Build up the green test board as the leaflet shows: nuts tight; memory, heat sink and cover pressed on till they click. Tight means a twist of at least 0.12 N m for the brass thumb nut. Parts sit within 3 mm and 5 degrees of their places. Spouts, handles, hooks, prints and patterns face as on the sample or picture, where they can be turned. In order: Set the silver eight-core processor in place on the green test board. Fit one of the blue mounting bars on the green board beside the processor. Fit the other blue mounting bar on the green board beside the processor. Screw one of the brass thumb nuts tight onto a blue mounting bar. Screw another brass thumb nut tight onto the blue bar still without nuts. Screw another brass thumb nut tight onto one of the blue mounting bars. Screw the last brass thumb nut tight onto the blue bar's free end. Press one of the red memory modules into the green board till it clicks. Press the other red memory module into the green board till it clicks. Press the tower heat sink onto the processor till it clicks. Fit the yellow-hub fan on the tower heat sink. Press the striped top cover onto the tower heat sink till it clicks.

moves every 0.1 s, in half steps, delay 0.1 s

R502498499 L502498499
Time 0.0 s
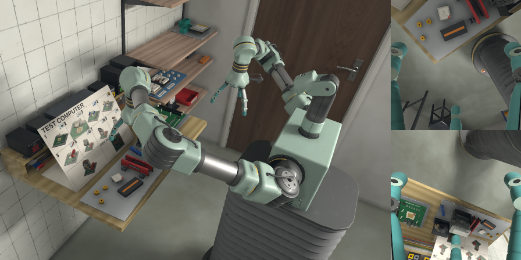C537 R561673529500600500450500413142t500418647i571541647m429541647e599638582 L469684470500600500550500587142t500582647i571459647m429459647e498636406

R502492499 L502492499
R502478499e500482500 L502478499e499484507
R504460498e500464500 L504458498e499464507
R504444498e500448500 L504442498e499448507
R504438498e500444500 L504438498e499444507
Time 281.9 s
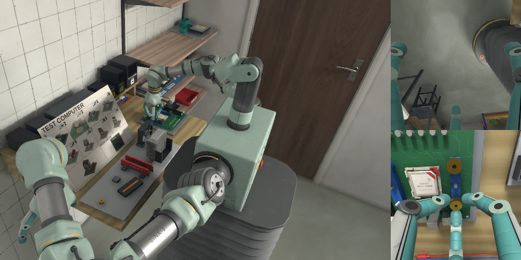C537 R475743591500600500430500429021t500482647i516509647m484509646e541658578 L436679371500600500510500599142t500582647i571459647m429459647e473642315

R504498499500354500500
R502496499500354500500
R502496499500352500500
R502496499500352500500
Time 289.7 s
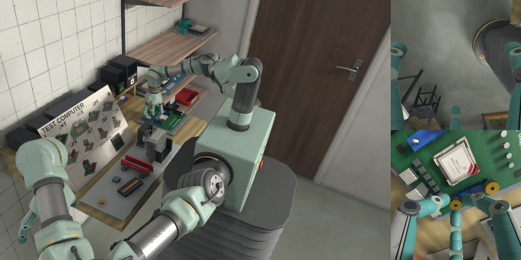C537 R475743591500600500530500405022t500481646i516510647m483509646e540656578 L436679371500600500510500599142t500582647i571459647m429459647e473642315

R502498499500362500500
R502498499500362500500
R502498499500362500500e490494495
R502498499500364500500
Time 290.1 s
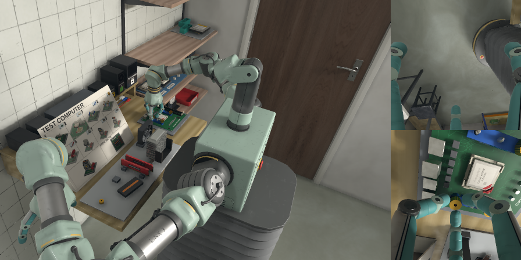C537 R475743591500600500583500444022t500481646i516510647m483509646e539656578 L436679371500600500510500599142t500582647i571459647m429459647e473642315

R502498499501364502500
R502496499501364502500
R504498499500364500500
R504498499500364500500
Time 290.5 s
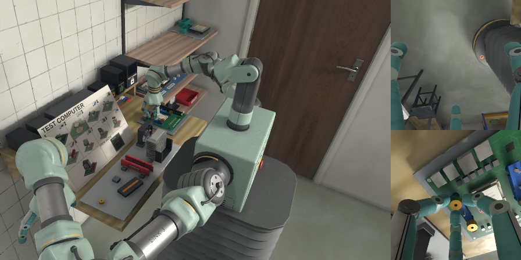C537 R475743591500600500598500517022t500481646i516510647m483509646e539655577 L436679371500600500510500599142t500582647i571459647m429459647e473642315

R502500499500364500500
R503502501500362500500
R503504501500370500500e490496495
R502502499500406500500
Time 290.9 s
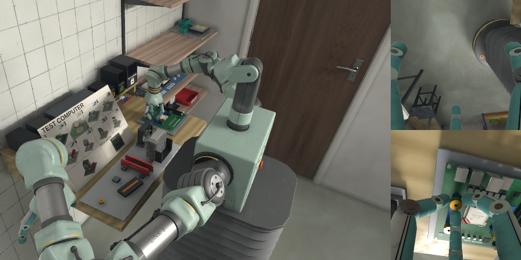C537 R475743591500600500551500586022t500481646i516510647m483509646e538654577 L436679371500600500510500599142t500582647i571459647m429459647e473642315

R502498499500448500500
hold
hold
R502498499500498500500
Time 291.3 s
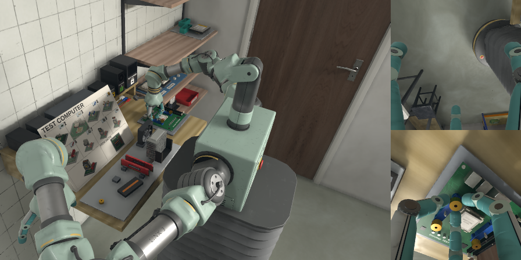C537 R475743591500600500530500595022t500481646i516510647m483509646e538654577 L436679371500600500510500599142t500582647i571459647m429459647e473642315

hold
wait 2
R504498499500504500500t500504500i495497499m504498500
R504498499500514500500
R502498499500548500500t500504500i495497500m504498500
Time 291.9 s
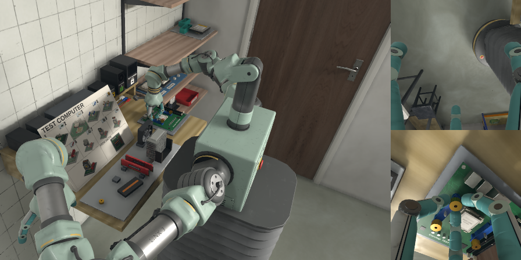C537 R475744591500600500532500595017t500483647i514508647m486508646e538654577 L436679371500600500510500599142t500582647i571459647m429459647e473642315

R502498499500588500500t500499500i500499500m504498500
R502498499500618500500t500502499i497498498m501499499
R504498499500630500500t500505498i493497496m505496497
R502498499500634500500t500508497i490497495m507495496
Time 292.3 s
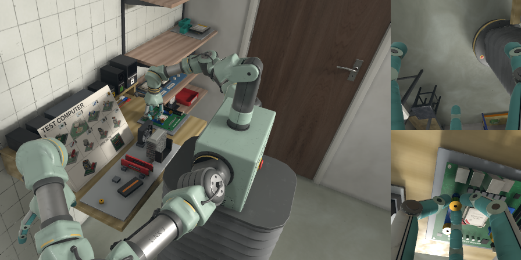C537 R475744591500600500577500564015t500484647i514507647m487508646e538654577 L436679371500600500510500599142t500582647i571459647m429459647e473642315

R502498499500636500500t500507497i491497496
R502498499501638502500m505494496
R502498499501638502500m505493496
R502498499500638500500i491498496e496502500
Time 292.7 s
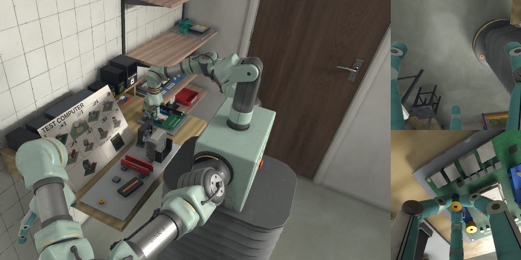C537 R475744590500600500600500492014t500485646i514506646m488509646e539656578 L436679371500600500510500599142t500582647i571459647m429459647e473642315

R502496499500638500500m505492497
R503496501500638500500
R503496501500632500500
R504498499500470500500i488500496m505491496
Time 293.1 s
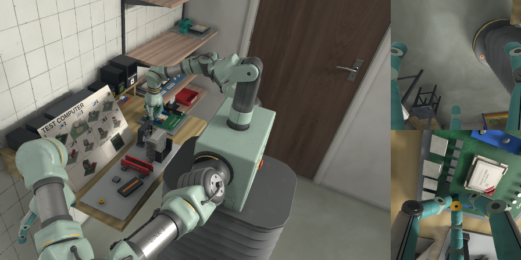C537 R475744591500600500567500425014t500485646i514504646m488509646e539656578 L436679371500600500510500599142t500582647i571459647m429459647e473642315

R501498497500426500500i488503496m505489495
hold
hold
hold
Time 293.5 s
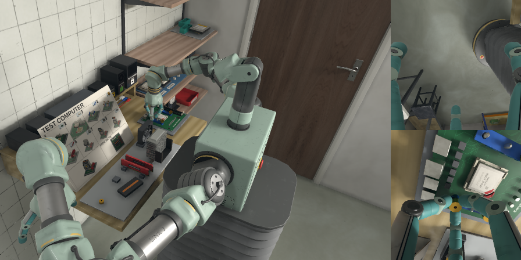C537 R475744591500600500586500449014t500485646i512507646m486507646e539656578 L436679371500600500510500599142t500582647i571459647m429459647e473642315

R500498496500510500500t500508496i489499495m511491493
R500498496500526500500t500512494i485496492m516488490
R500498496500538500500
R500496496500542500500t500512494i484496492m516488490
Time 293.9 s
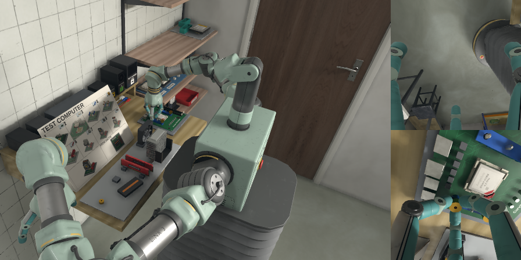C537 R475744591500600500582500443013t500486646i512507646m486507646e539656577 L436679371500600500510500599142t500582647i571459647m429459647e473642315

R500496496500542500500
R500496496500544500500
R500496496500544500500
R501496497500544500500i482499492m514485490
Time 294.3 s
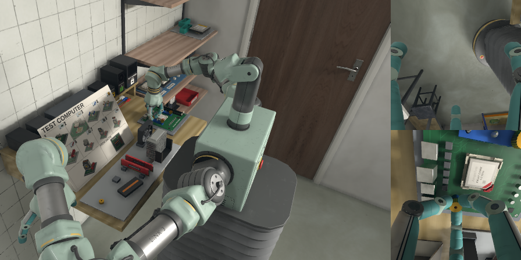C537 R475744591500600500565500424012t500486646i513504646m488509646e539656578 L436679371500600500510500599142t500582647i571459647m429459647e473642315

R501496497498544501500
R501496497498542501500i481501492m512484490
R501496497501534502500
R501496497500526500500
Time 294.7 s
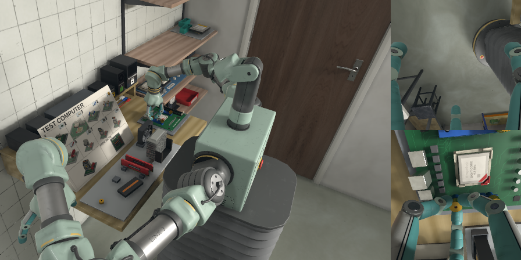C537 R475744591500600500546500411012t500486646i513504646m488509646e539657578 L436679371500600500510500599142t500582647i571459647m429459647e473642315

R501496497500520500500i481503492m511483490
R501496497500516500500
R501496497500516500500
R501496497500514500500
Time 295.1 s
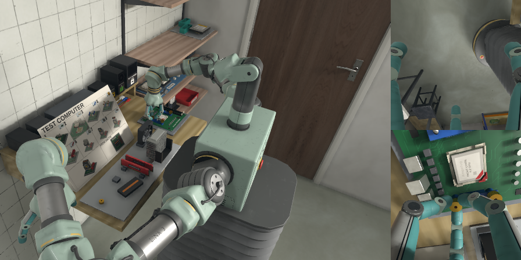C537 R475744591500600500538500407012t500486646i513504646m488509646e539657578 L436679371500600500510500599142t500582647i571459647m429459647e473642315

Rm511482490
hold
R502496499500498500500
hold
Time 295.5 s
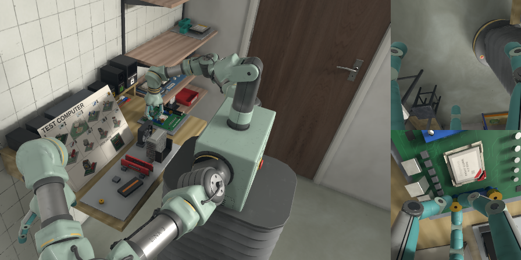C537 R475744591500600500533500406012t500486646i513504646m488509646e539657578 L436679371500600500510500599142t500582647i571459647m429459647e473642315

hold
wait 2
Rt500507497i490498496m507489494
Rt500501499i498500499m501498499
Rt500499500i501501500m499500500
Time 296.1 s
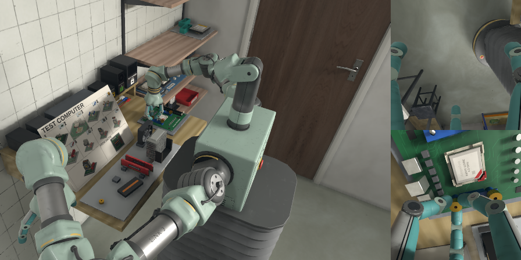C537 R475744591500600500535499406014t500485646i514503646m488509646e539657578 L436679371500600500510500599142t500582647i571459647m429459647e473642315

Rt500498500i502502500m498501500
Rt500497500i502503500m497501500
hold
hold
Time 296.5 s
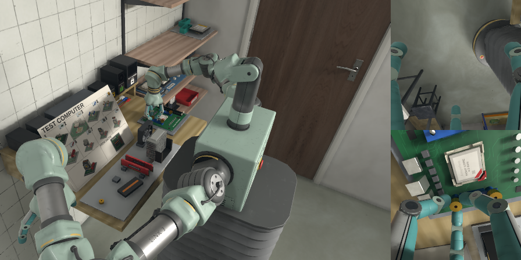C537 R475744591500600500535500406020t500482646i516506646m485511646e539657578 L436679371500600500510500599142t500582647i571459647m429459647e473642315

Rt500499500i501502500m498500500
Rt500499500i501503500
Rt500499500m498499500
Rt500499500
Ri500501500
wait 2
R502480493t500498500i502501500m498501500
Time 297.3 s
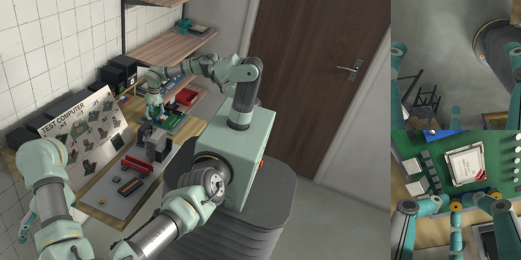C537 R475744591500600500535500406023t500480646i517510646m483510646e539657578 L436679371500600500510500599142t500582647i571459647m429459647e473642315

R498458484
R492434456
R483418427500498500500
R476414400500496500500
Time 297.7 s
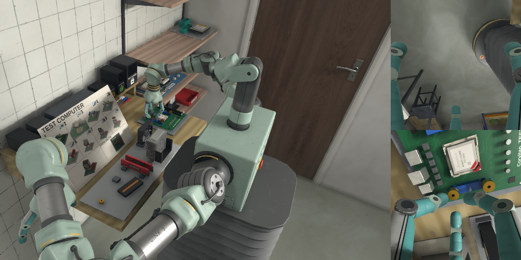C537 R474735585500600500535500406027t500478646i519510646m481511646e540652578 L436679371500600500510500599142t500582647i571459647m429459647e473642315

R473416386
R469428375500496500500
R468444367500496500500
R466462361500496500500
